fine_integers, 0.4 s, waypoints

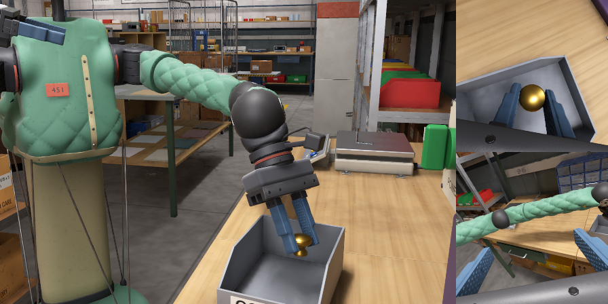R 709 -125 401, 18 95 -27, 97 -21 -8, 110. L 1133 122 93, 51 4 -86, 8 -100 0, 31. Camera 1616 -287 401, -84 49 -26, 50 86 -1
70906,-12526,40060,-16055,-12164,-11267,11000,113250,12210,9270,-30047,-1273,-8318,3139

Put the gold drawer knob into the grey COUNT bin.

70919,-12520,40058,-16059,-12176,-11271,11000,113139,12145,3920,-30050,-1271,-8332,2197
